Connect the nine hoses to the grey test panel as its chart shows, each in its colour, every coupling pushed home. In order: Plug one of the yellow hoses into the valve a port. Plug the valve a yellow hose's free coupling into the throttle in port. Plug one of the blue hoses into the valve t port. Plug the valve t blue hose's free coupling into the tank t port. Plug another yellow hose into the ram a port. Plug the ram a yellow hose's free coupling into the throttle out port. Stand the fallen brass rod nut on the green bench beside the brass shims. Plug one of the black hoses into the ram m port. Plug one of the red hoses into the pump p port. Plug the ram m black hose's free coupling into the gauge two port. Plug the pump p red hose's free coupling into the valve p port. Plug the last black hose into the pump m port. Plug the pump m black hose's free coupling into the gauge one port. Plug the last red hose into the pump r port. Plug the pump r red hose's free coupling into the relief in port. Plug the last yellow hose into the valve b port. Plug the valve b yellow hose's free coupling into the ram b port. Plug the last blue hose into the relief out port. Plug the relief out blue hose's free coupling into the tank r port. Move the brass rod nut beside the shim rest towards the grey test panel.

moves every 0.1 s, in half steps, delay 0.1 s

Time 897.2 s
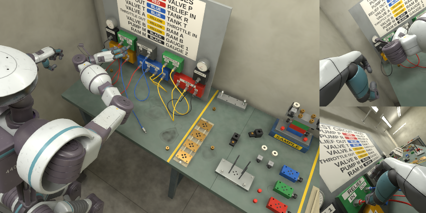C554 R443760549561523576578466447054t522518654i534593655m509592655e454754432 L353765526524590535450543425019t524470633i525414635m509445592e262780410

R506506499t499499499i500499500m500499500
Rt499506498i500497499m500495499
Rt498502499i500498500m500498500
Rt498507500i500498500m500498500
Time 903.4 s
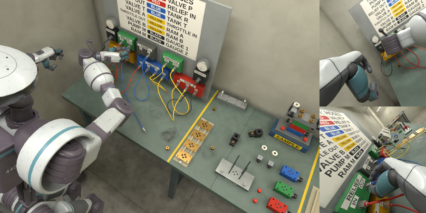C554 R449764555553524581583505444004t521548652i535581655m509564651e453757430 L353765526524590535450543425019t524470633i525414635m509445592e262780410

R503496504t500493501i499503500m500519504
Ri500499500
Ri500496500m500499500
Ri500496500m500495500
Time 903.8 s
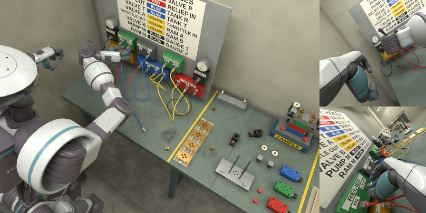C554 R450764555553524581583505444027t521538653i534586655m509585655e453757431 L353765526524590535450543425019t524470633i525414635m509445592e262780410

Ri500497500m500495500
Ri500497500m500497500
Rt500502500m500498500
Rt500504500i500495500m500495500
Ri500495500m500495500
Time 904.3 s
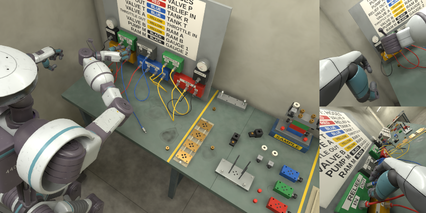C554 R450764555553524581583505444022t521538653i534582655m509579654e453757431 L353765526524590535450543425019t524470633i525414635m509445592e262780410

Rt500504500i500495500m500499500
Rt500504500i500495500m500502500
Rt500504500i500495500
Rt500504500i499500500
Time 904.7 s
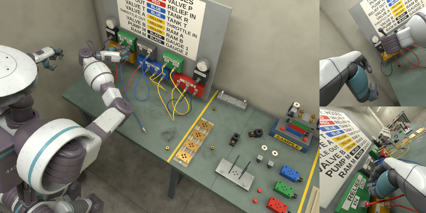C554 R450764555553524581583505444013t521543653i534576655m509577655e453757431 L353765526524590535450543425019t524470633i525414635m509445592e262780410

R500500500t500504500i500502500
Rt501502499i500497499m500498499
Rt502511496i499491497m499493497
Rt502519492i498487496m499489495
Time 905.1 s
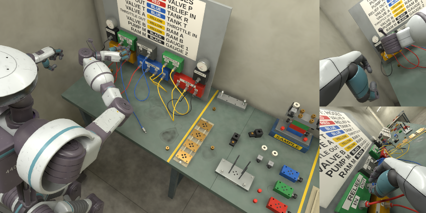C554 R450764555553524581583505444010t521546653i534575655m509578655e453757431 L353765526524590535450543425019t524470633i525414635m509445592e262780410

Rt503522491i498488496m499489495
hold
Ri497488496
Rt502520492m500492497
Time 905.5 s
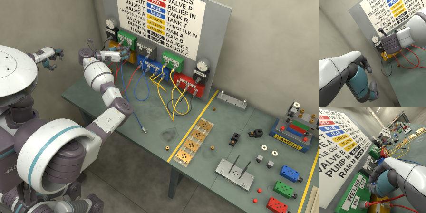C554 R450764555553524581583505444003t522549652i534572654m508573652e453757431 L353765526524590535450543425019t524470633i525414635m509445592e262780410

Rt503521492
Rt503522491i497487495m500492497
Rt503523490i497486495m500491496
R500500502t503523490i497485495m500490496
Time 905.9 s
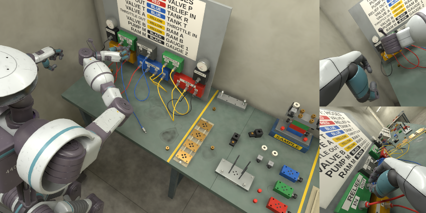C554 R450764555553524581583505444003t522550652i534573654m508573653e453757431 L353765526524590535450543425019t524470633i525414635m509445592e262780410

R503500504t503524490
R503500506t503526489i497484494m500489496
R503500508503498504500t504529487i497483493m500488495e493506497
R506500509508498513500e480524487
R508500509513498520500i496482493m500487494e465540481
